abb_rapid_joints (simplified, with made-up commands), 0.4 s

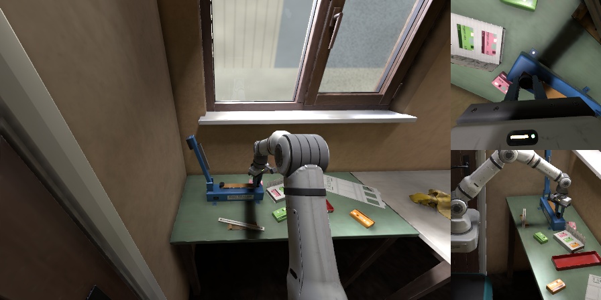R joints -8 37 86 0 56 -41, 657 84 102, 0 0 -100, -75 66 0, 27. Torso joints 393. Camera 13 163 688, 85 13 -51, 15 -99 0
MoveAbsJ [-7.9,37.4,86.1,0.2,56.3,-40.9], v10, fine, tool0;
g_MoveTo 26.6;
Set_torso [393.1];

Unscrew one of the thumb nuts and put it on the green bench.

MoveAbsJ [-7.9,37.3,86.1,0.3,56.7,-93.0], v10, fine, tool0;
g_MoveTo 23.3;
